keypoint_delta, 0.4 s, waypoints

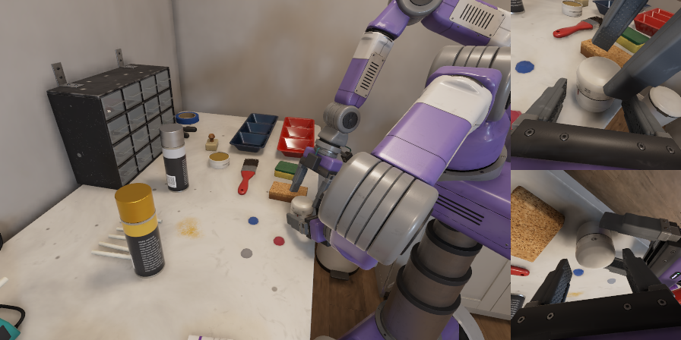R 150 452 637, -33 91 -24, 59 0 -81, 76. L 151 501 614, -37 38 85, 91 0 40, 82. Camera 1267, 2 51 86, 100 -3 0

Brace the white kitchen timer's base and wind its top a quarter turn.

R525413518500500500500501500 L524454447499500501499500500
